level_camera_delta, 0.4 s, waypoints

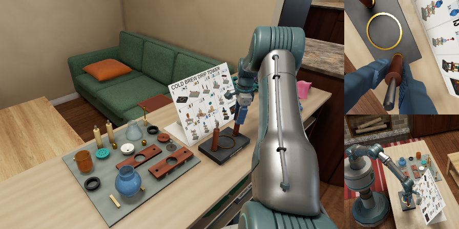R 303 595 845, -1 100 0, 3 0 100, 24. Base. Camera 713, 0 56 83, 100 0 0

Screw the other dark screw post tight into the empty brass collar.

R508500495499611499494 B500499500
